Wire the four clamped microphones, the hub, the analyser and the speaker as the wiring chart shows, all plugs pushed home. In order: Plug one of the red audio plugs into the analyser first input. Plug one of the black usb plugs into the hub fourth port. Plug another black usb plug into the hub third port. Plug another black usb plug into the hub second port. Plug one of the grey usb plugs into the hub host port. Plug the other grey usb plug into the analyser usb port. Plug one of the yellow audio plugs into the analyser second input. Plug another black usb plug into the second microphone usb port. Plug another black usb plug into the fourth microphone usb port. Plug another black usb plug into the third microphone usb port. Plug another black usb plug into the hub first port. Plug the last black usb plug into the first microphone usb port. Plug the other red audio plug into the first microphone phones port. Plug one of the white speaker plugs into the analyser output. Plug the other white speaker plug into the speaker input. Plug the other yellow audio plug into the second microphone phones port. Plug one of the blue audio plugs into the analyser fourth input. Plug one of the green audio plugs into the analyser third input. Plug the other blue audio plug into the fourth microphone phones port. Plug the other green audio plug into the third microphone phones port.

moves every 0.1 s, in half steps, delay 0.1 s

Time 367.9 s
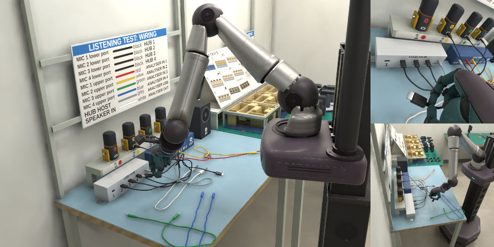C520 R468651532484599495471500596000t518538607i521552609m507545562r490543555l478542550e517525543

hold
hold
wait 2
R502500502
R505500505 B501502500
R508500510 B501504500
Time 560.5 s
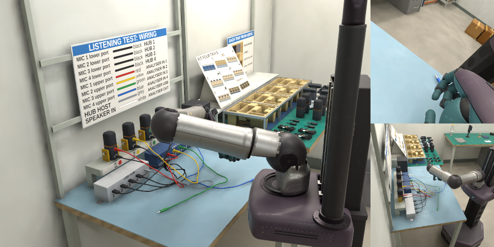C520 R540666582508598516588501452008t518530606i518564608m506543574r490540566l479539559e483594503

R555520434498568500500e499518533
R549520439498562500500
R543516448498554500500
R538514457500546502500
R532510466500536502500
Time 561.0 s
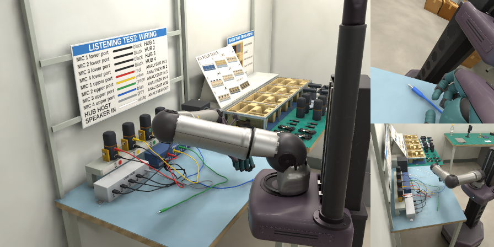C520 R549669571513598511563500422008t518530606i518564608m506543574r490540566l479539559e483596509

R524508474500528500500
R516504483
hold
hold
R502500498500502502500
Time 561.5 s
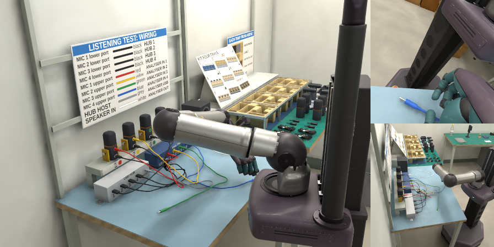C520 R553671566515598509551500414008t518530606i518564608m506543574r490540566l479539559e484597512

hold
hold
R511512504
R520524510500502500500
R528538514500504500500
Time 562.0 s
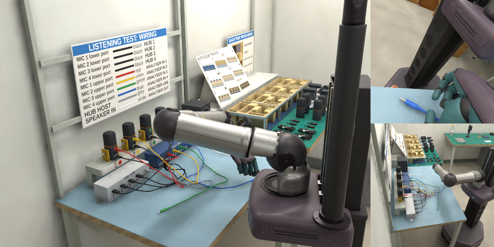C520 R553671566514599509550501413008t518530606i518564608m506543574r490540566l479539559e484597513

R529544516
R524542513
R515536507500502500500
R508526502
hold
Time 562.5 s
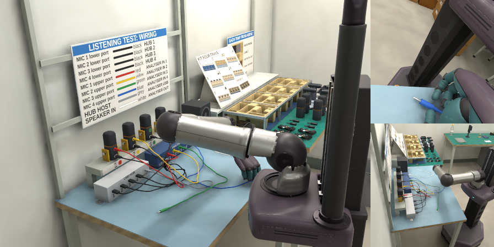C520 R558680569514599508548500412008t518530606i518564608m506543574r490540566l479539559e485601520

R502508500
hold
hold
Rt500505500i500495500
hold
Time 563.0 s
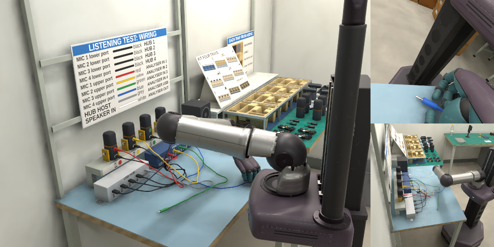C520 R558681569515599508548500412007t518531606i518562608m506543574r490540566l479539559e485602521

Ri501495500
Ri501495500
Rt500501500i501495500
Rt500502500i500497500
Rt500501498i500497498
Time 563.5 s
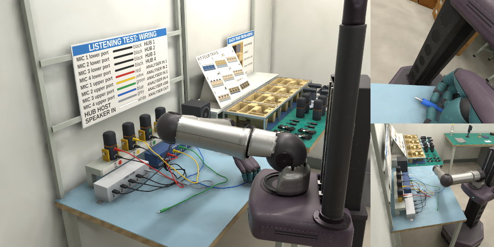C520 R558681569515599508548500412000t518535606i519556608m506543574r490540566l479539559e485602521

Rt501508495i501492494m500500497r500500497l500500498
Rt502514491i503486490l501500497
Rt502515492i503486491m500500497r500500497
R502498498t502516492i503485491m500500497r500500497l501501497
R502494498m500500497r500500497e497508495
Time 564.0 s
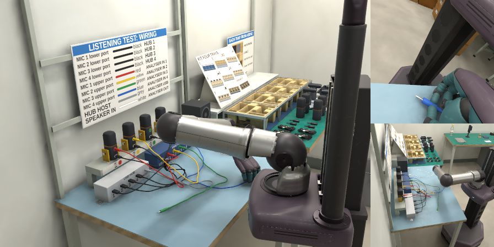C520 R558681569515599508548500412000t518537605i519554607m506543571r490540563l479539557e485602521

R502490498m500500497r500500497l500500498e497502493
R500482498i503484489m500500497r500500497l500500498
R500472500
R502458500m500500497r500501498l500501498
R502450500
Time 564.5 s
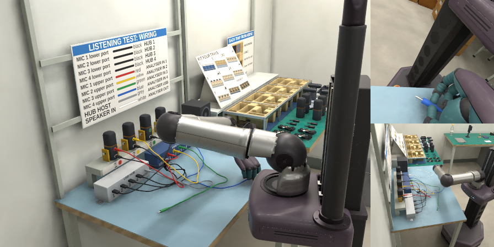C520 R558678569515599508548500412000t518537605i519554608m506544566r490540558l479540553e485602520

R502460498
Rm500501498r500501499l500501499
hold
hold
Rr499501499
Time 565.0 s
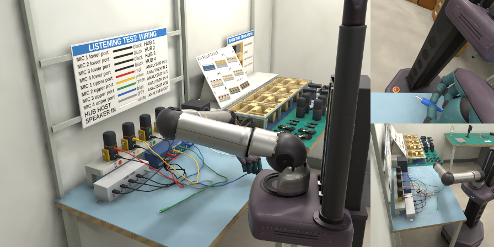C520 R558672569514599508548500412000t518537605i519554608m506545563r490542557l478542551e485598519

hold
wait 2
R502500500
hold
hold
R512500519500494500500
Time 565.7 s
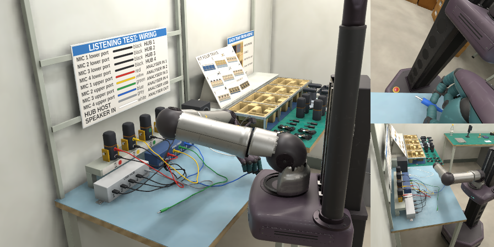C520 R558672569515599508548500412000t518537605i519554608m506545563r490542556l478542551e485598519

R524500542500488500500
R541500570500482500500
R552500593500476498500e524520572
R564498613500470498500e533524586
R569498629500464498500
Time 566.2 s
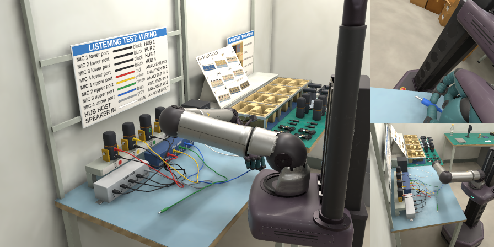C520 R563672578514599509555500417000t518537605i519554608m506545563r490542556l478542551e488599527

R563494640500454500500
R548490643500444500500
R522486633502436500500
R496482620502430500500e513496517
R473478601502428500500
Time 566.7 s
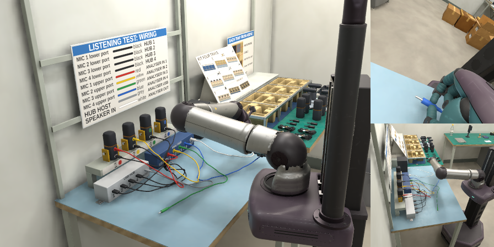C520 R574671606511599513579499438000t518537605i519554608m506545563r490542556l478542551e496601543

R456474585502428498500
R439468569502428498500
R426462554502428500500
R409454536502426500500
R396446519502428500500
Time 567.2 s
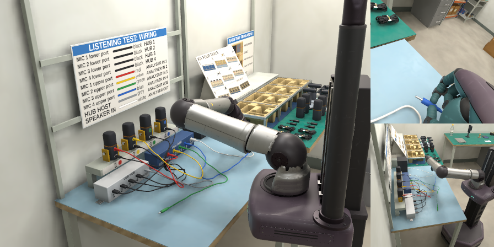C520 R564666623503599516599500484000t518537605i519554608m506545563r490542556l478542551e495597540

R383440504502428500500
R376438497500428500500e482432408
R371436494500428500500
R369438493502428500500
R363442500504428503500
